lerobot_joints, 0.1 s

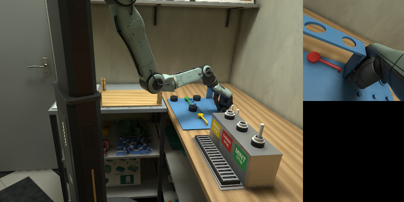R joints 2 17 81 -23 -64 46, 709 -70 41, 12 5 -99, 74 -67 5, 12, tips 19 40 148, 31 72 150, 8 71 149, -13 48 77. Torso joints 771. Base. Camera -309 -800 533, 53 77 -37, 83 -56 3
{"j1.pos": 1.6, "j2.pos": 17.1, "j3.pos": 81.2, "j4.pos": -22.7, "j5.pos": -64.4, "j6.pos": 46.4, "grip.pos": 11, "thumb_x.pos": 19.5, "thumb_y.pos": 40.1, "thumb_z.pos": 148.5, "index_x.pos": 30.9, "index_y.pos": 72.2, "index_z.pos": 150.4, "middle_x.pos": 7.7, "middle_y.pos": 70.8, "middle_z.pos": 149.1, "ring_x.pos": -13.4, "ring_y.pos": 48.2, "ring_z.pos": 76.6, "t1.pos": 771.3, "forward.pos": 0.0, "left.pos": 0.0, "turn_left.pos": 0.0}

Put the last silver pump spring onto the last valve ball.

{"j1.pos": 1.6, "j2.pos": 17.1, "j3.pos": 83.1, "j4.pos": -22.4, "j5.pos": -66.2, "j6.pos": 45.6, "grip.pos": 0, "thumb_x.pos": 20.3, "thumb_y.pos": 51.6, "thumb_z.pos": 144.9, "index_x.pos": 29.7, "index_y.pos": 64.0, "index_z.pos": 147.3, "middle_x.pos": 7.3, "middle_y.pos": 65.6, "middle_z.pos": 146.9, "ring_x.pos": -13.4, "ring_y.pos": 48.2, "ring_z.pos": 73.6, "t1.pos": 771.4, "forward.pos": 0.2, "left.pos": 0.0, "turn_left.pos": 0.0}
